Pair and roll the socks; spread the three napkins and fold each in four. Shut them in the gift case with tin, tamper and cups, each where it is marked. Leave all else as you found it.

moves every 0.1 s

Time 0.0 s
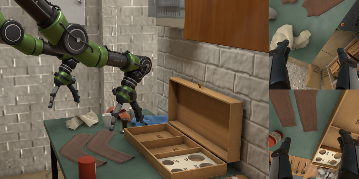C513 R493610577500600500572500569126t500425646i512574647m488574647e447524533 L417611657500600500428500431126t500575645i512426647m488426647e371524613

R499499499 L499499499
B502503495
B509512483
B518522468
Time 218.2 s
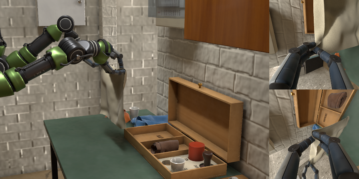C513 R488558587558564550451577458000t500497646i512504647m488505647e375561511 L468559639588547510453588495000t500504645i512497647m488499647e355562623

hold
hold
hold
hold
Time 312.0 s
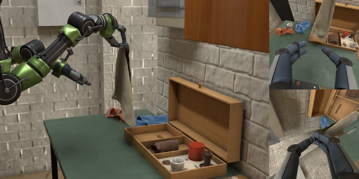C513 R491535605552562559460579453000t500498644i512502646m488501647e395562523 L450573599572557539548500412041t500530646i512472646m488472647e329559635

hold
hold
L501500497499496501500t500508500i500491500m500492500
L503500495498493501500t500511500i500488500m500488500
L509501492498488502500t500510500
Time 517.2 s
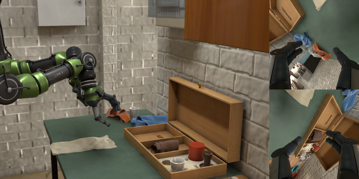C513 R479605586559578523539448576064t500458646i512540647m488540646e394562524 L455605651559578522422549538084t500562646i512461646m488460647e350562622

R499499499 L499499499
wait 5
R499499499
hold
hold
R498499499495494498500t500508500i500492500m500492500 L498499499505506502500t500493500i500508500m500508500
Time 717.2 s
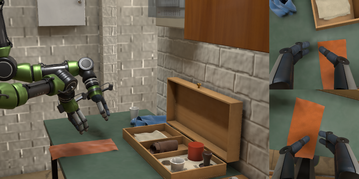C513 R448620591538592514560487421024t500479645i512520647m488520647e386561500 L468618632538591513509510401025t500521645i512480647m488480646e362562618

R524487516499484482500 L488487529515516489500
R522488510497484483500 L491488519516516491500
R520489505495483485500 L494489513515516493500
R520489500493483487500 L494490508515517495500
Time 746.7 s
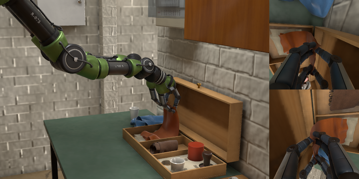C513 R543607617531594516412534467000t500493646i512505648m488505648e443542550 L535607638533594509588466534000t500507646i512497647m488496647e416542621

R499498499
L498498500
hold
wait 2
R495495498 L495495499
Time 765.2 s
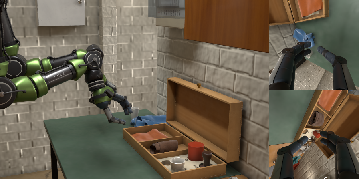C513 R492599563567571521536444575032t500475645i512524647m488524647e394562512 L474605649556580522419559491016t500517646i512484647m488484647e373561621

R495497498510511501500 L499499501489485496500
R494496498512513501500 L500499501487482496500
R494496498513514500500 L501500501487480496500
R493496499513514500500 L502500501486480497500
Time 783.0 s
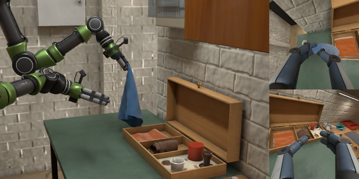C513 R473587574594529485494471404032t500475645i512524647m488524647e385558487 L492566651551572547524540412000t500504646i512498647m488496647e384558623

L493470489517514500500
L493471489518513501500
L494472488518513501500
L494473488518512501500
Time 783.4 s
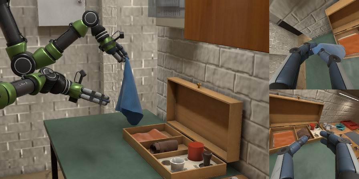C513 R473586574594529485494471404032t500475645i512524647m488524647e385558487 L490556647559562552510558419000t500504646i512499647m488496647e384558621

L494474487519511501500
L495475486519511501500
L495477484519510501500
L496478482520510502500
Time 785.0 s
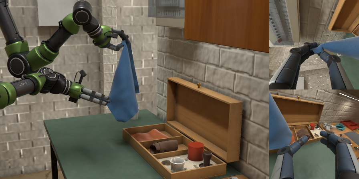C513 R473587574594529485494471404032t500475645i512524647m488524647e385558487 L491534617574522564484598485000t500504646i512500646m488497646e388557607

hold
hold
hold
hold
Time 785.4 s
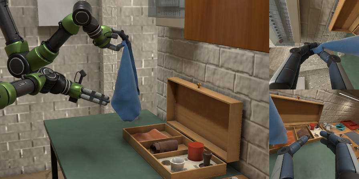C513 R473587574594529485494471404032t500475645i512524647m488524647e385558487 L492534617574521564484598486000t500504646i512500646m488497646e388557606

hold
hold
hold
hold
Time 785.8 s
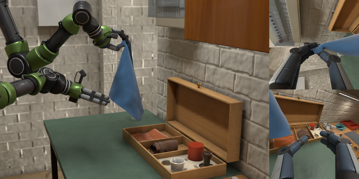C513 R473587574594529485494471404032t500475645i512524647m488524647e385558487 L492534617574521564484598486000t500504646i512500646m488497646e388557606

hold
hold
hold
hold
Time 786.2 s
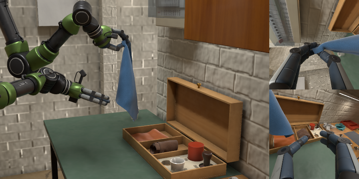C513 R473587574594529485494471404032t500475645i512524647m488524647e385558487 L492534617574521564484598486000t500504646i512500646m488497646e388557606

hold
hold
hold
hold
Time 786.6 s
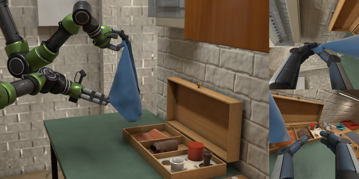C513 R473587574594529485494471404032t500475645i512524647m488524647e385558487 L492534617574521564484598486000t500504646i512500646m488497646e388557606

hold
hold
hold
hold
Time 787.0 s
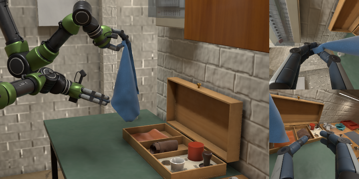C513 R473587574594529485494471404032t500475645i512524647m488524647e385558487 L492534617574521564484598486000t500504646i512500646m488497646e388557606

hold
hold
hold
hold
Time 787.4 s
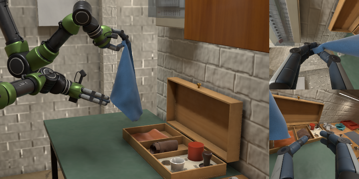C513 R473587574594529485494471404032t500475645i512524647m488524647e385558487 L492534617574521564484598486000t500504646i512500646m488497646e388557606

hold
hold
hold
hold
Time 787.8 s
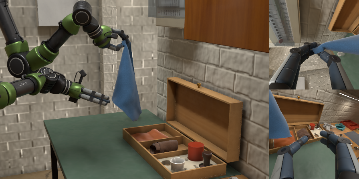C513 R473587574594529485494471404032t500475645i512524647m488524647e385558487 L492534617574521564484598486000t500504646i512500646m488497646e388557606

hold
hold
hold
hold
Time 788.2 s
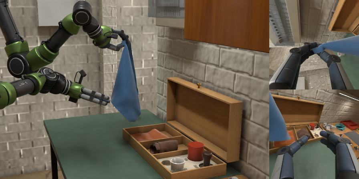C513 R473587574594529485494471404032t500475645i512524647m488524647e385558487 L492534617574521564484598486000t500504646i512500646m488497646e388557606

hold
hold
hold
hold
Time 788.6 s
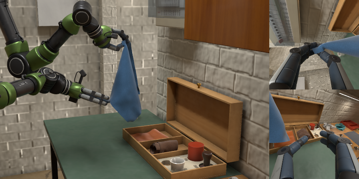C513 R473587574594529485494471404032t500475645i512524647m488524647e385558487 L492534617574521564484598486000t500504646i512500646m488497646e388557606

hold
hold
hold
hold
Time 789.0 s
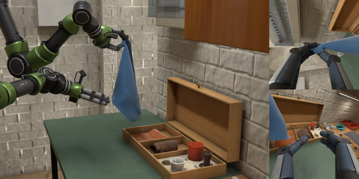C513 R473587574594529485494471404032t500475645i512524647m488524647e385558487 L492534617574521564484598486000t500504646i512500646m488497646e388557606

hold
hold
hold
hold
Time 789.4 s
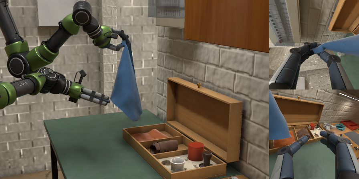C513 R473587574594529485494471404032t500475645i512524647m488524647e385558487 L492534617574521564484598486000t500504646i512500646m488497646e388557606

hold
hold
hold
hold
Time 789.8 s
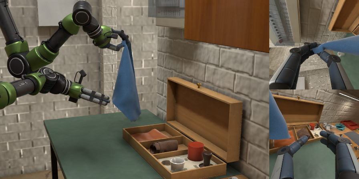C513 R473587574594529485494471404032t500475645i512524647m488524647e385558487 L492534617574521564484598486000t500504646i512500646m488497646e388557606

hold
hold
hold
hold
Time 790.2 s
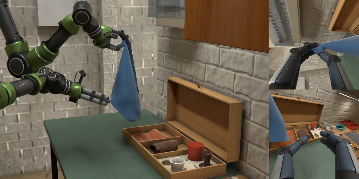C513 R473587574594529485494471404032t500475645i512524647m488524647e385558487 L492534617574521564484598486000t500504646i512500646m488497646e388557606

hold
hold
hold
R499500502 L500499500
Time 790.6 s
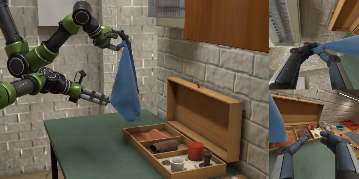C513 R473587574594529485494471404032t500475645i512524647m488524647e385558487 L492534617574521564484598486000t500504646i512500646m488497646e388557606

R499500505 L501499499
R499500509 L504499498501499500500
R499500513 L506499497
R499501516 L508499497500498500500
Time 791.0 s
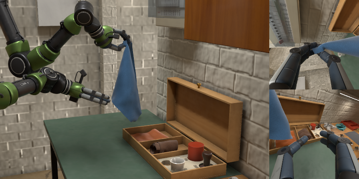C513 R473587577595529485494471404032t500475645i512524647m488524647e386558489 L493534616573521565484598486000t500504646i512500646m488497646e389556606

R499501519 L509499496500498500500
R500501521 L510499495500498500500
R500500522 L510499495500498500500
R499500522 L511499495500498500500
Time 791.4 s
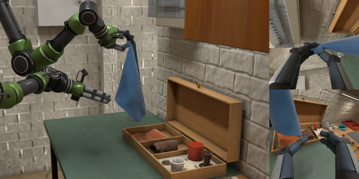C513 R473587584595529485494471404032t500475645i512524647m488524647e389560494 L497534615571521567485598486000t500504646i512500646m488497646e393554604

R499501522 L511499495500498500500
R499501522 L511500495500498500500
R500501522 L511499495500498500500m500517491
R500500522 L511499495500498500500
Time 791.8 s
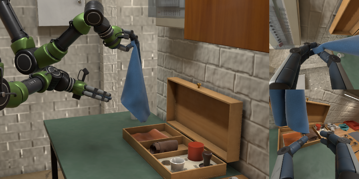C513 R474588592595529485493471404032t500475645i512524647m488524647e392561501 L501534613569521569485598485000t500504646i512500646m488498646e397552602

R500501521 L511499495500498500500
R500500522 L511499495500498500500
R499501521 L511500495500498500500
R499501522 L511499495500498500500
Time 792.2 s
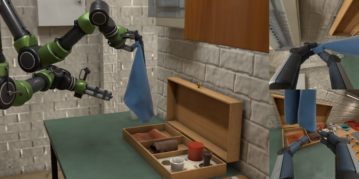C513 R474588599595529485493471404032t500475645i512524647m488524647e395562507 L506534611568521571485598485000t500504646i512500646m488498646e401550601

R499501522 L510499495500498500500
R500501522 L510499495500497500500
R500500521 L510499495
R500501519 L510499496500498500500
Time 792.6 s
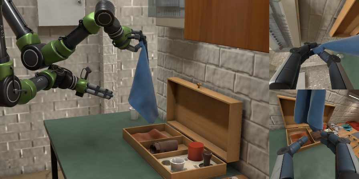C513 R474589606595529485493471404032t500475645i512524647m488524647e397562514 L510534610566521573486598485000t500504646i512499646m488498646e405548599

R499500517 L508499496
R499500513 L506500497500499500500
R499500509 L504499498
R499500505 L502499499500499500500
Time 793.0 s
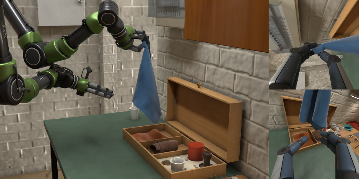C513 R474589610594529485493471404032t500475645i512524647m488524647e398562519 L512534609565521573486598484000t500504646i512499646m488498646e407546598

hold
hold
hold
hold
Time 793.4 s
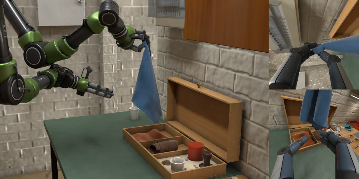C513 R474589611594529485494471404032t500475645i512524647m488524647e398562519 L512534609564521574486598484000t500504646i512499646m488498646e408545598

hold
hold
hold
hold
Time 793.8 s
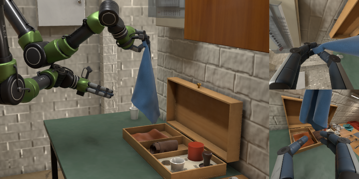C513 R474589611594529485494471404032t500475645i512524647m488524647e398562519 L512534609564521574486598484000t500504646i512499646m488498646e408545598

hold
hold
hold
hold
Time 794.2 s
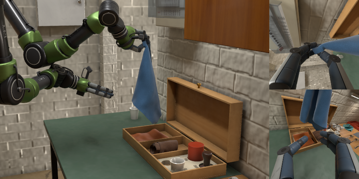C513 R474589611594529485494471404032t500475645i512524647m488524647e398562519 L512534609564521574486598484000t500504646i512499646m488498646e407545598

hold
hold
hold
hold
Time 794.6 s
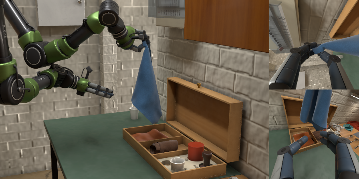C513 R474589611594529485494471404032t500475645i512524647m488524647e398562519 L512534609564521574486598484000t500504646i512499646m488498646e407545598

hold
hold
hold
hold
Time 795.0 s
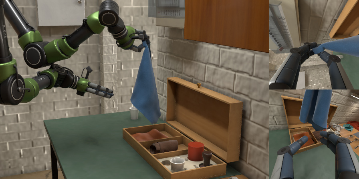C513 R474589611594529485494471404032t500475645i512524647m488524647e398562519 L512534609564521574486598484000t500504646i512499646m488498646e407545598

hold
hold
hold
hold
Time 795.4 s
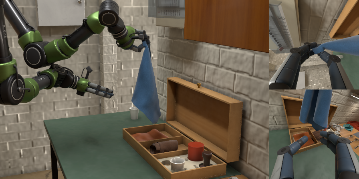C513 R474589611594529485494471404032t500475645i512524647m488524647e398562519 L512534609564521574486598484000t500504646i512499646m488498646e407545598

hold
hold
hold
hold
hold
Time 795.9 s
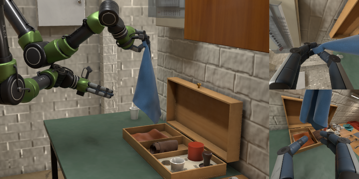C513 R474589611594529485494471404032t500475645i512524647m488524647e398562519 L512534609564521574486598484000t500504646i512499646m488498646e407545598

R498499499500499500500 L498499500500501499500
R498499496501498500500 L497499501500503499500
R498499493501496500500 L496499502500506500500
R497499490501495500500 L495499503500508500500
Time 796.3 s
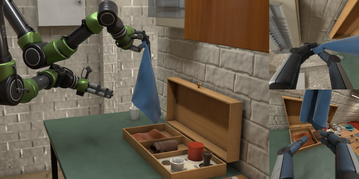C513 R474589610595529487496472404032t500475645i512524647m488524647e397562517 L512534609567521572486598485000t500504646i512499646m488498646e406546598

R497499488500493499500 L494499504500511499500
R496498486500492499500 L493499504500513499500
R497499484500491499500 L493499505501514499500
R497498484500491500500 L493499505501514500500
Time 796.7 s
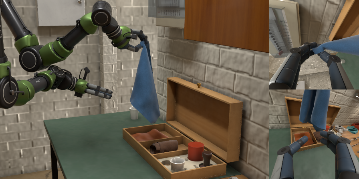C513 R473589606596529496504472404032t500475645i512524647m488524647e395562509 L510534610576520562484598487000t500504646i512500646m488498646e401550602

R497498484500491500500 L493499505500514500500
R497498484500491500500 L493499505500515501500
R498499484500491500500 L493500505500515501500
R498499484500491500500 L493499506500515502500
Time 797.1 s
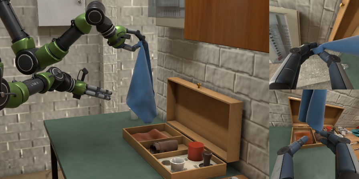C513 R473588600595529506514472405032t500475645i512524647m488524647e391561500 L509534611585521548482598490000t500504646i512500646m488498646e396553606

R499499484500491499500 L493499505499514501500
R499498485500491499500 L493499506499514501500
R500499485500491500500 L493499505500514500500
R500498486500491500500 L494499506500515499500
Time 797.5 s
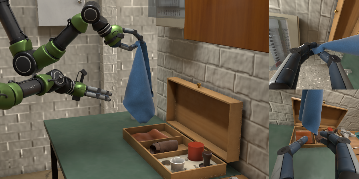C513 R473588596594529516525472407032t500475645i512524647m488524647e386559493 L507534613592523533479597492000t500504645i512500646m488498646e392556610

R500499486500490500500 L493500506500515498500
R501498486500490499500 L493499506500515498500
R502499486499491500500 L493499506501514498500
R502498486499491500500 L494499505501514499500
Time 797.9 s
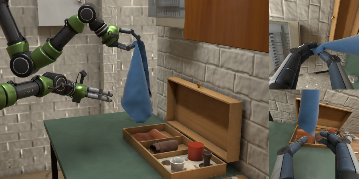C513 R473588591592530526535472411032t500475645i512524647m488524647e380558489 L505534614596521517479598496000t500503645i512499646m488498646e387557614

R503500487499491500500 L494499505500515499500
R503499488500490499500 L494500505500515500500
R504499488500490499500 L494499506500515500500
R504498489500490499500 L494499506500514500500
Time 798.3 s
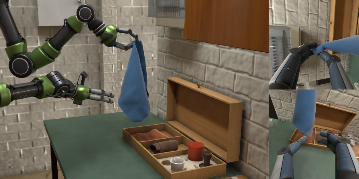C513 R475588587588530536544471415032t500475645i512524647m488524647e374556490 L504534616598521500479598500000t500503645i512499646m488498646e385558617

R504498489500490500500 L494499506500514500500
R504498489500490500500 L494500506500514500500
R504499488500489500500 L494500505500515500500
R504499488500489500500 L494499505500515500500
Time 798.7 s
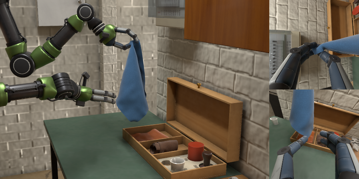C513 R476588583583530546554471421032t500475645i512524647m488524647e369556495 L502534617596521484480598504000t500503645i512499646m488498646e384558619

R505499489500489500500 L494499505500515500500
R505499489500490500500 L494499505500515500500
R506499489500490500500 L495499506500515500500
R506499489500490500500 L495499506500514500500
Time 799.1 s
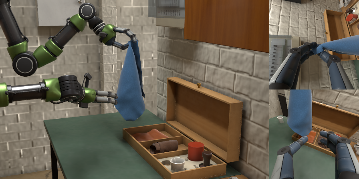C513 R478588580577530556564471429032t500475645i512524647m488524647e368557501 L501534619592521467480598507000t500503645i512499646m488498646e385558622

R506499489499489500500 L495499505500514500500
R507499489500489500500 L494499505500514500500
R507499489500488500500 L494499505500515500500
R507500489500488500500 L495499505500515500500
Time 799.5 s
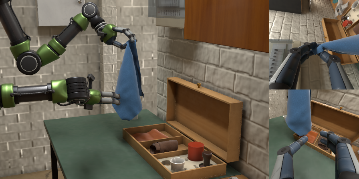C513 R480588576569530566573471438032t500475645i512524647m488524647e371559508 L499534620585521452482598510000t500503645i512499646m488498646e388557626

R508499490500488500500 L495499505500515500500
R508500490501489500500 L495500505500514500500
R508499491501490500500 L495499504500513500500
R507499492501491500500 L496499504500511500500
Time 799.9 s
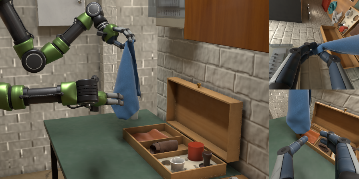C513 R483588573559530575580471448032t500475645i512524647m488524647e378561512 L497534622576521439484598513000t500503645i512499646m488498646e391555629

R505499494500493500500 L496499503500509500500
R503500496500495500500 L497499502500507500500
hold
hold
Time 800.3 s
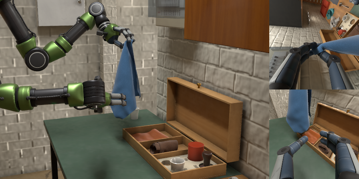C513 R485588572554529579584471453032t500475645i512524647m488524647e383561513 L497534622571521432485598514000t500503645i512499646m488498646e393554631

R499499499
hold
hold
hold
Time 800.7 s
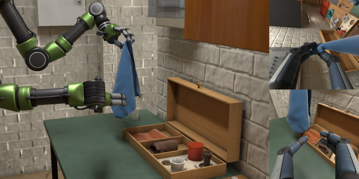C513 R485588571554529579584471454032t500475645i512524647m488524647e383561513 L497534622570521432485598514000t500503645i512499646m488498646e394554631

hold
hold
hold
hold
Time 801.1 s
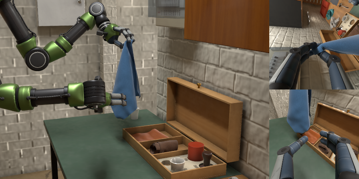C513 R485588571554529579584471453032t500475645i512524647m488524647e383561513 L497534622570521432485598514000t500503645i512499646m488498646e394554631

hold
hold
hold
hold
